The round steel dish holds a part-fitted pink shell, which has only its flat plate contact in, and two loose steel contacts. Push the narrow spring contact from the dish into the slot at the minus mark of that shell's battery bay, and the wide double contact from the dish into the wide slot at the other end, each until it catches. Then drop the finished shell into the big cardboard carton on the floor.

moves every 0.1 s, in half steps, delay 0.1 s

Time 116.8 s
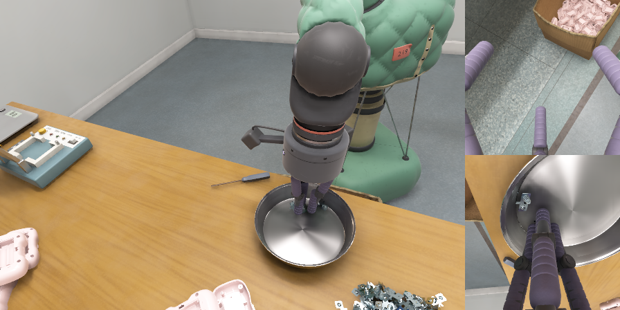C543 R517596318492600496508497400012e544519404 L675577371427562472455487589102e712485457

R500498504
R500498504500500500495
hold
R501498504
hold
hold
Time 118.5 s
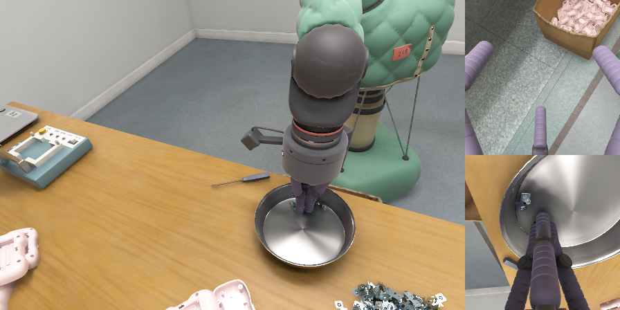C543 R517597318492600496508497400004e544519404 L675577371427562472455487589102e712485457

R503482503498500505500
R502482506496500512500
R501490508495502521500
R498492511492504531500
R499496513491504538500
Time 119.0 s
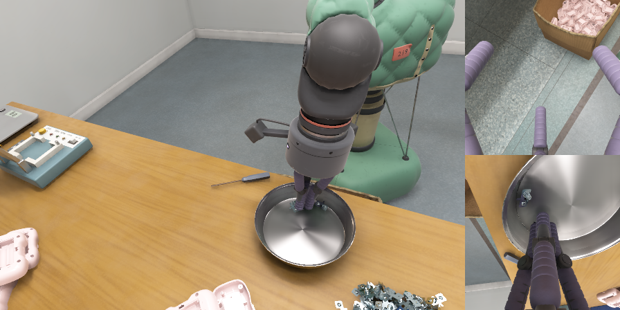C543 R517595319484599494508496400004e545514405 L675577371426562472455487589102e712485457

R499496513492504541500
R502496510492502535500
R501496508493502528500
hold
hold
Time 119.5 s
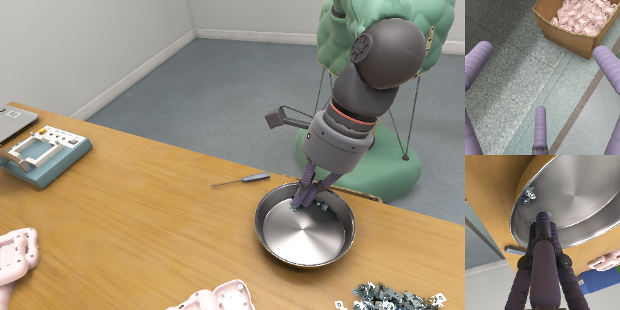C543 R517595321460591490507492401004e548505408 L675577371426562472455487589102e712485457

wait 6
R501496502
R500498500
R500500500500502500500
R501500502
hold
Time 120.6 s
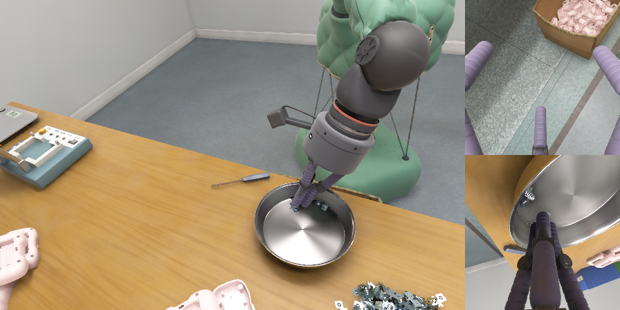C543 R516595320458590490507492401004e549505407 L675577371427562472455487589102e712485457

hold
hold
R501498502500500506500
R501498504500500511500
R503498503499498513500
R503498503499498513500
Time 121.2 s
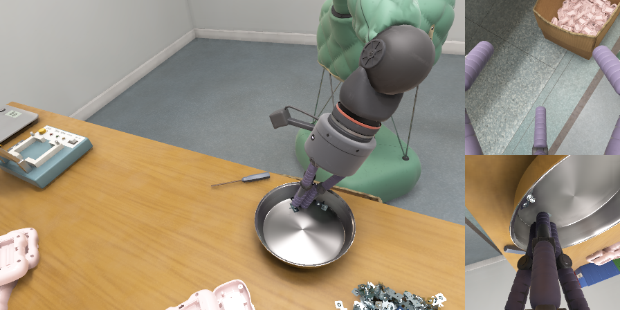C543 R516596320455589490507492401004e550506407 L675577371427562472455487589102e712485457

hold
hold
R501496502499500503500
hold
hold
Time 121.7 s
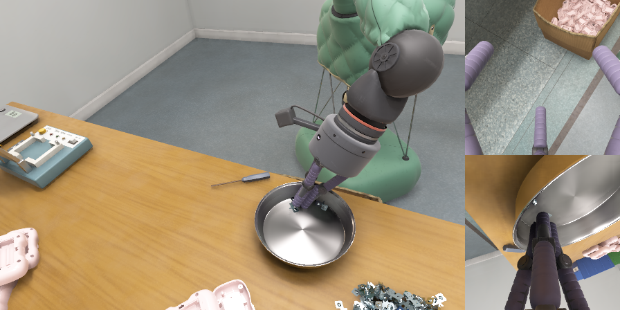C543 R517596321451586489508492401004e551506407 L675577371427562472455487589102e712485457

hold
R501496502500500500503
hold
hold
hold
hold
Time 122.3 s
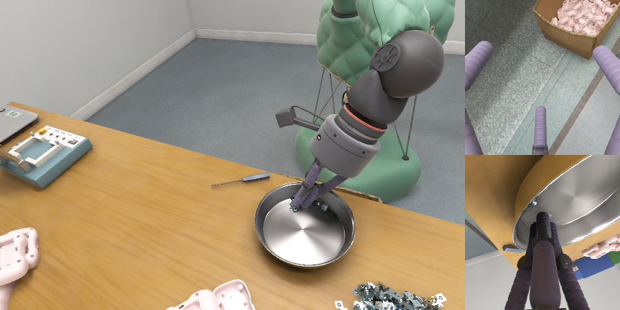C543 R517596320450586489508492401007e551506407 L675577371427562472455487589102e712485457

hold
R503494503
R503492503
R506490504
R504488505
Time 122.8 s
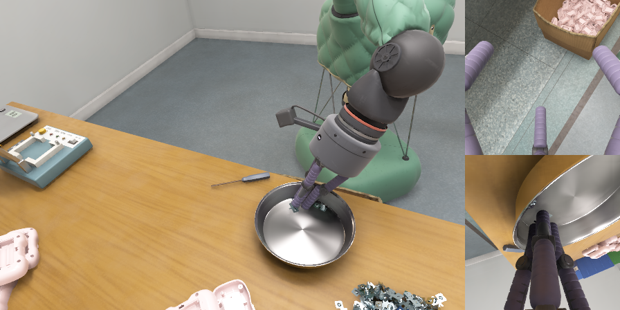C543 R517596320450586489508492401008e551506407 L675577371427562472455487589102e712485457

R506488504
R503486503
R505482502
R505478502
R508472504
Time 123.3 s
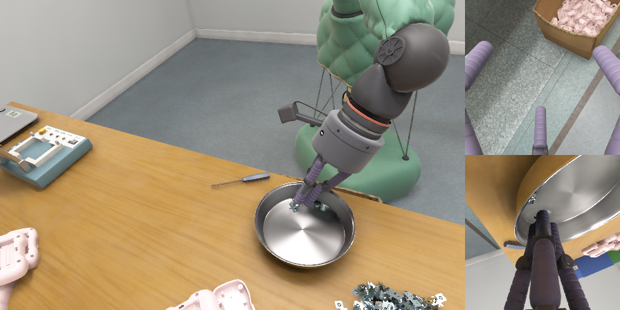C543 R518594321450586489508492401008e551504407 L675577371426562472455487589102e712485457

R508470504
R506476504
hold
hold
hold
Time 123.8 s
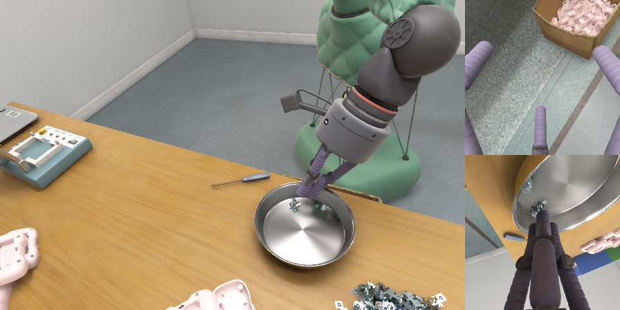C543 R519590321450586489508492401008e552501408 L675577371426562472455487589102e712485457

R510474505
R519452510
R527428516
R532418524500500500540
R539418535500500500540
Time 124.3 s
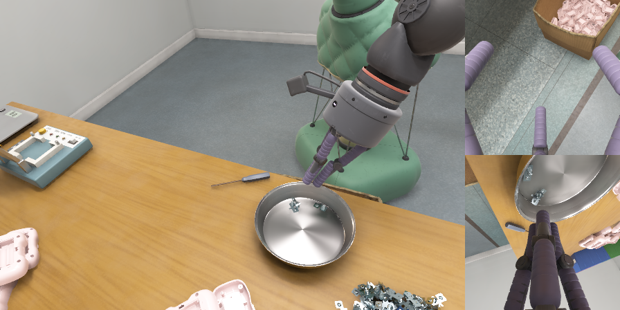C543 R522582322450586489508492401008e553497410 L675577371426562472455487589102e712485457

R545418547500500500540
R551424562502502499540
R554428570502502499540
R555432573502500499540
R553438572500500500540
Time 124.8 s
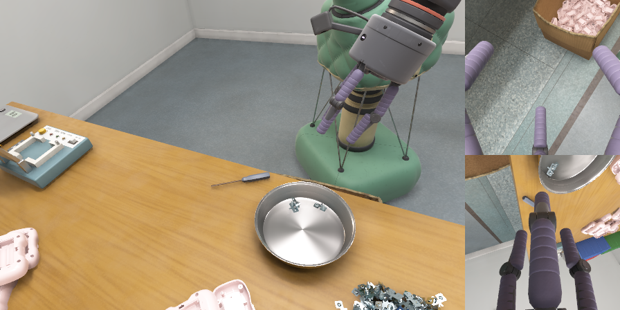C543 R532566333450586489508492401048e555481420 L675577371426562472455487589102e712485457

R544446560500500500540
R533458548502502499540
R519474529502500499530
hold
hold
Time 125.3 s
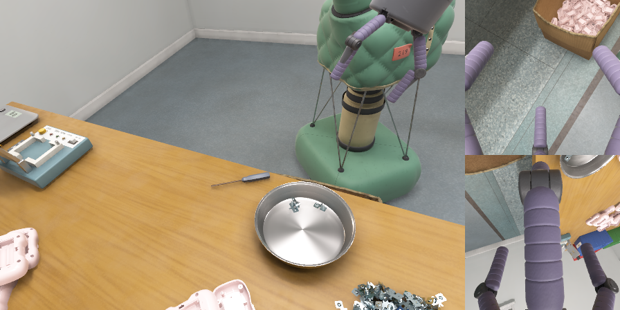C543 R539557344450586489508492401101e556470430 L675577371426561472455487589102e712485457

hold
hold
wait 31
R501496502489520498460
R501496502474544495460
R501496502458574490460
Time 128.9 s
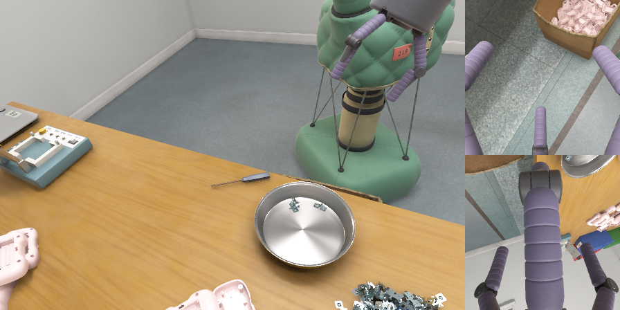C543 R539557344450586489506491401101e556470430 L675577371426562472455487589102e712485457

R501496502444596487500
R501498502437610485460
R501496502435614486460e500498494
R501496502435616486460
R501496504433616487460
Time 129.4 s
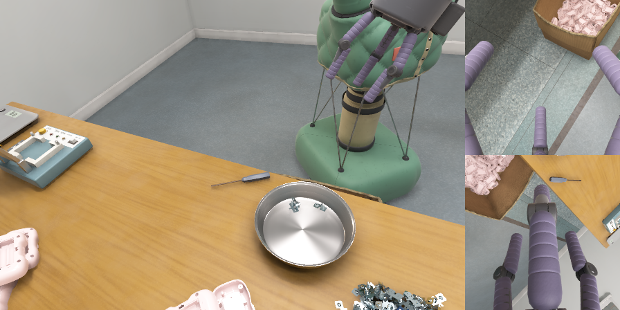C543 R539557344451586489442458430061e556470430 L675577371426562472455487589102e712485457

R501498504432616485460
R501496502432614485467
R501496502439604486500
R500498500448590487500
R495508493467562487500
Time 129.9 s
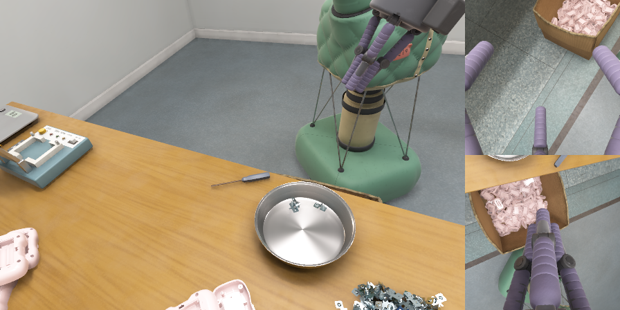C543 R539557344451586489414453520012e556470430 L675577371426562472455487589102e712485457

R489516481482536485500
R478532463492522479500
R471546451496520472500
R467554440496522467500
R465558436495522463500
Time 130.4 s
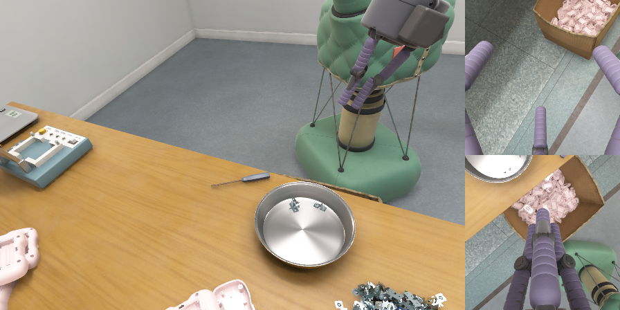C543 R537562338459591491421470554012e554475426 L675577371427562471455487588102e712485457

R465558434493522464500
R463556435493522464500
R465556436493522464500
R466556438494522466500
R473556450494518472500
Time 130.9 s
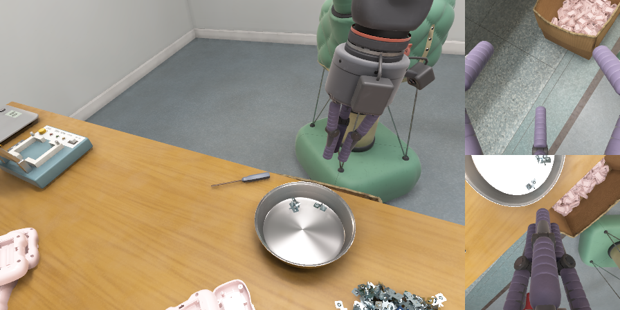C543 R529575324483598493427492568012e549493413 L675577371427562471455488588102e712485457

R480554463497514480500
R489550476
R493548488498504494500
R497546493
R497542499
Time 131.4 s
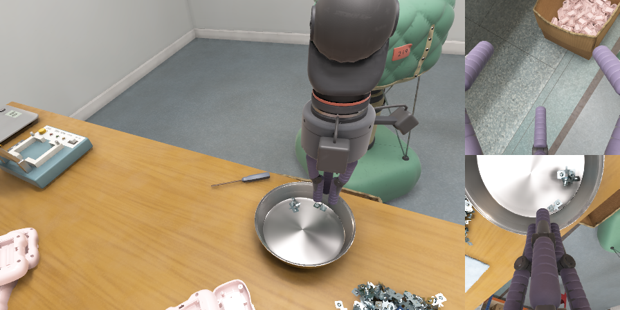C543 R524588315497600492433504575012e547514405 L675577371427562471455487588102e712485457

R500528500
R501512502
hold
hold
R501498504
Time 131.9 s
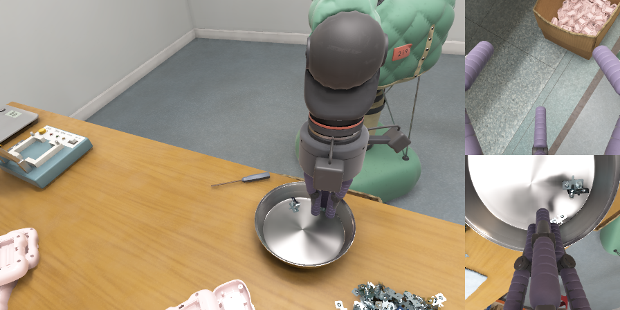C543 R524594314497600492434504575012e546518404 L675577371427562472455487589102e712485457

R501502504
R500504506
R500504506500498500500
hold
hold
hold
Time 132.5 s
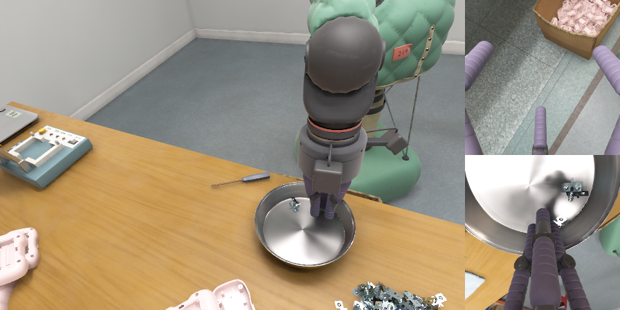C543 R524595315497600492433504574012e546518404 L675577371427562472455487589102e712485457

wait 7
R501498504
R501498502
R497496499
R495496498
R494496496
R495498498
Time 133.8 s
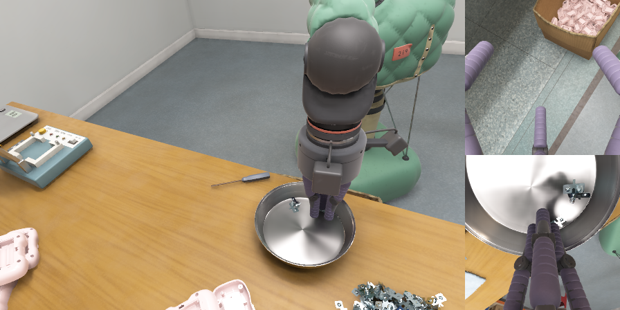C543 R523595314497600492433504574012e546520403 L675577371427562472455487589102e712485457

R495496498
R496496500
R497496499
hold
hold
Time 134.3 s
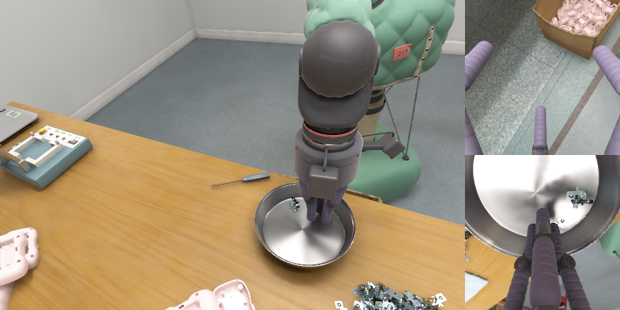C543 R522595313498600492433504574012e547526402 L675577371427562472455487589102e712485457

hold
hold
R502492506500498500500
R503488507500494500500
R504488511501484502500
R505490513501474502500
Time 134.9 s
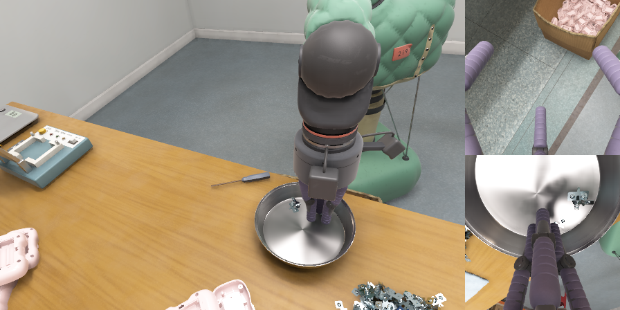C543 R522595313498600492432504573012e547527402 L675577371427562472455487589102e712485457

R508494516503464501500
R508496516504458500500
R508496516505456502500
R508498516505456502500
R508498516503462501500
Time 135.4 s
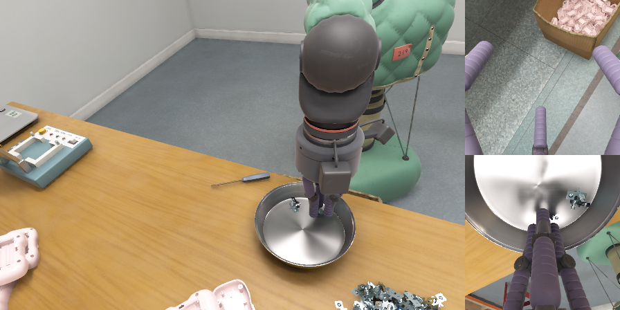C543 R523594315498600494416502554012e546522403 L675577371426562472455487589102e712485457

R506498515503468501500
R504498511503480501500
R503502507
R503504503500496500500
R501506504
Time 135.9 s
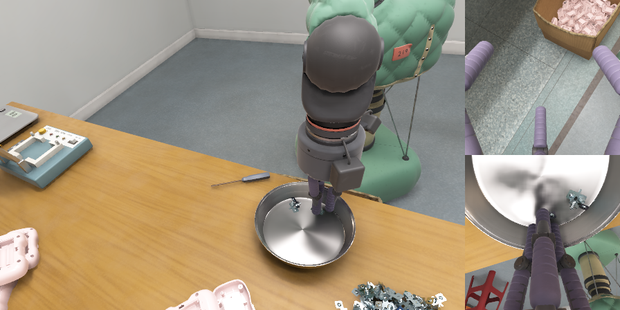C543 R524595317498600496406500535012e546519403 L675577371426562472455487589102e712485457

R501504504
hold
hold
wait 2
R501496504500500500495
hold
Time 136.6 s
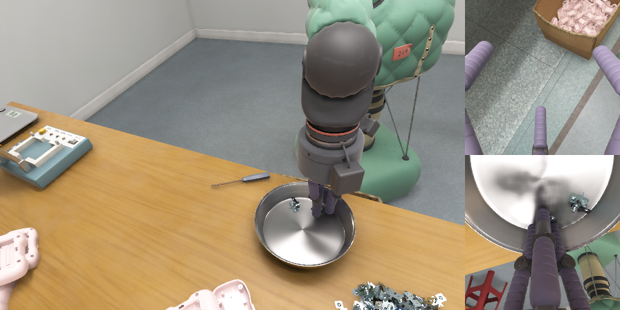C543 R524596317499600496406500534012e546520403 L675577371427562472455487589102e712485457

hold
hold
R501496504
hold
hold
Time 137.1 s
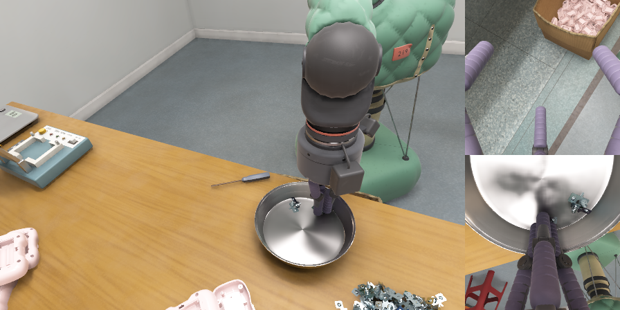C543 R524596317499600496406500534004e546520403 L675577371427562472455487589102e712485457

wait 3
R503476503
R507456502
R517438500500498500500
R532440501500492500500
R558460500500482500500
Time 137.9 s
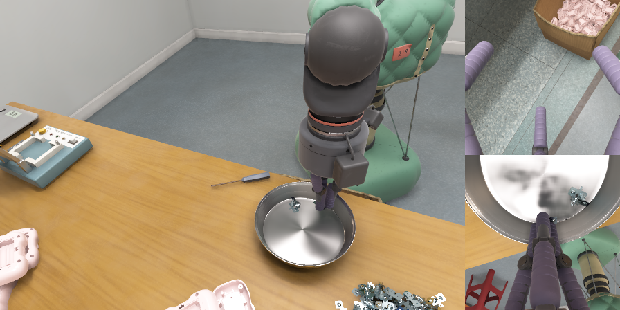C543 R525591316499600496406500534004e547518404 L675577371427562472455487589102e712485457

R583478499500472500500
R603496500499466498500
R607500501499464498500
R595508503497468499500
R580514502498476501500
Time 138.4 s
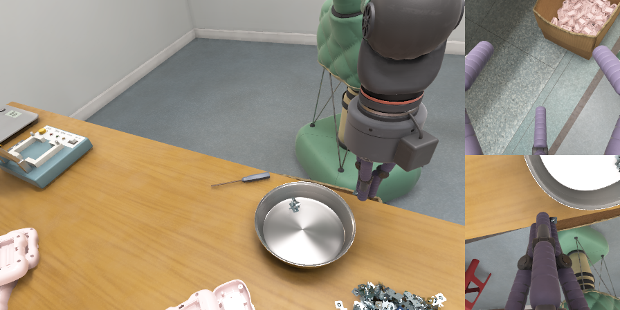C543 R541587315500600496401501516004e553510404 L675577371426562472455487589102e712485457

R557522504500484500500
R540526504500490500500
R527532505
R521534505
R517534506499500498500
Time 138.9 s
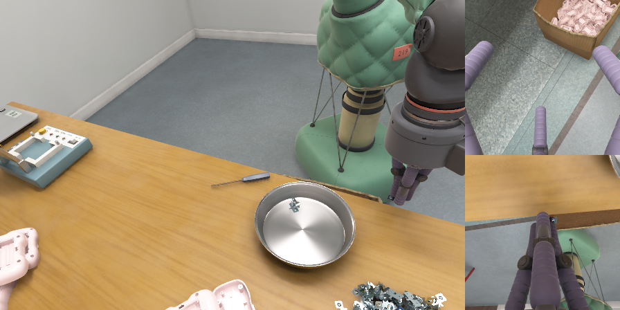C543 R554593316500600495400501503004e557508404 L675577371426562472455487589102e712485457

R517534506
R513524506
hold
hold
hold
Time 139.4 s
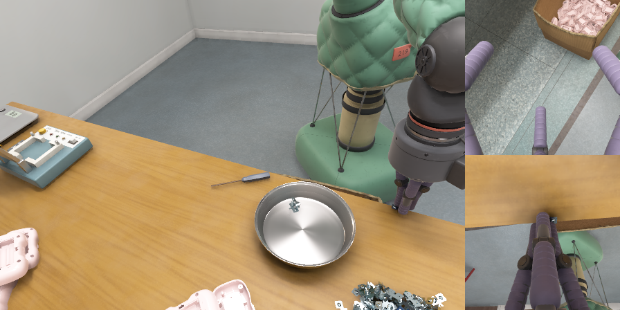C543 R557599316501600495400501503004e558511403 L675577371427562472455487589102e712485457

hold
R499498503
R501500504
hold
R501498504
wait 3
R501498502
hold
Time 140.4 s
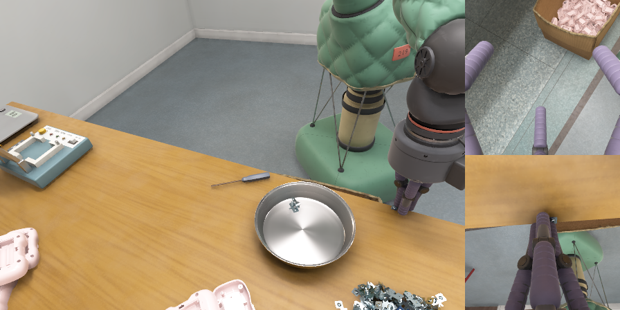C543 R557600316501600495400501503004e558511403 L675577371426562472455487589102e712485457

hold
R501498504
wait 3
R501496504
hold
hold
R501496502
hold
hold
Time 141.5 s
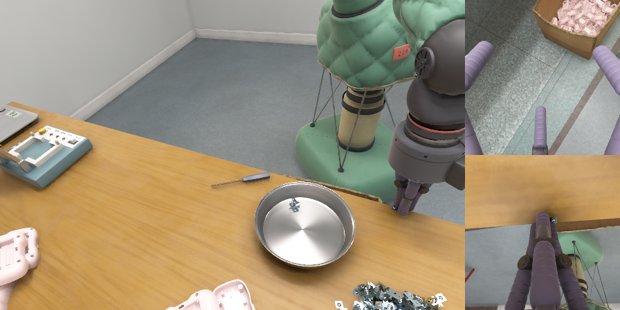C543 R557600316501600495400501503004e558511403 L675577371426562472455487589102e712485457

R501496502500500500503
hold
hold
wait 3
R500488504
R500482504498500501500
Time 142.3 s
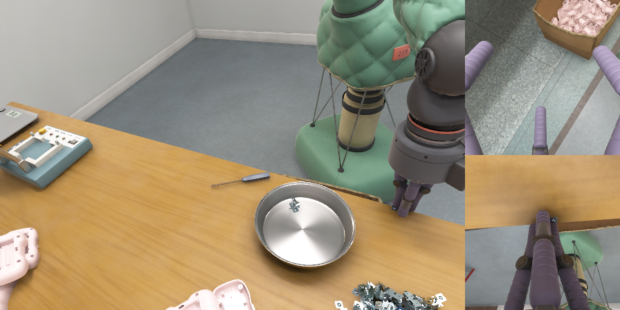C543 R557600316501600495400501503008e558511403 L675577371426562472455487589102e712485457

R501478504497502503505
R502480506494504507500
R503484507487508511500
R504488511481512518500
R506490515474516522500
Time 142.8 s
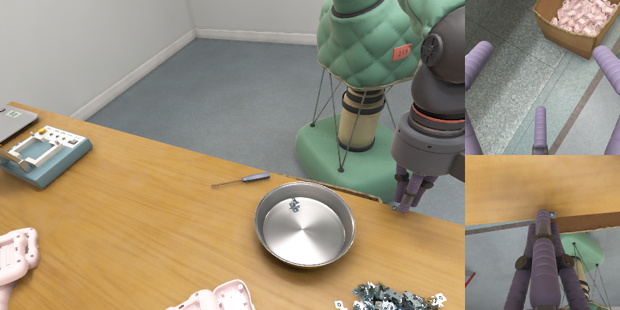C543 R557597317498600492400498505013e558506405 L675577371426562472455487589102e712485457

R508488516471518526500
R508488516469518526500
R508490516470518528500
R507494514468514529503
R507498514468510529503
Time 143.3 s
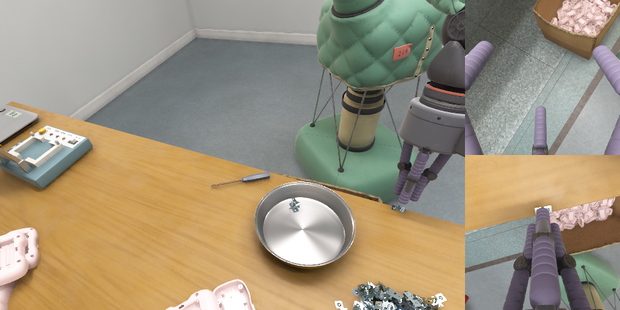C543 R558596319478594474403483519013e560495411 L675577371426561472455487589102e712485457

R507500512466506530503
R507502512466504530503
R506504511467504532496
R504504511467504532500
R505504509465502532500
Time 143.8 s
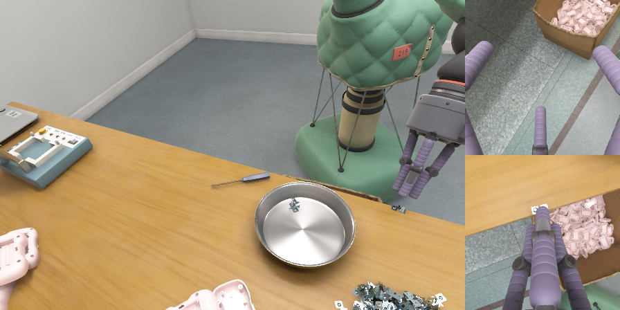C543 R559597322457578455410468530016e565494415 L675577371426561472455487589102e712485457

R506502511465502532500
R505504509464500530500
R505504507464498530500
R502506506464494528500
R501508504464490528500
